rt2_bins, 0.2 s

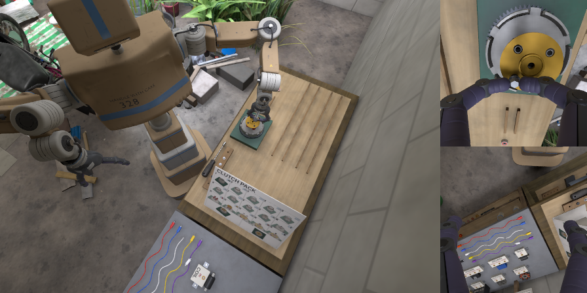R 340 -228 1274, 0 0 -100, 0 100 0, 126, tips 0 -74 146, 0 74 147. L 298 455 958, 0 0 -100, -79 -62 0, 9, tips 0 14 130, 0 -12 131. Base. Camera 715 34 1961, -35 16 -92, 49 87 -4

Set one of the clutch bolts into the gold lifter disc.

0 128 128 128 128 128 128 0 128 128 128 128 128 128 128 128 125 128 128 128 255 128 128 128 128 128 128 128 128 128
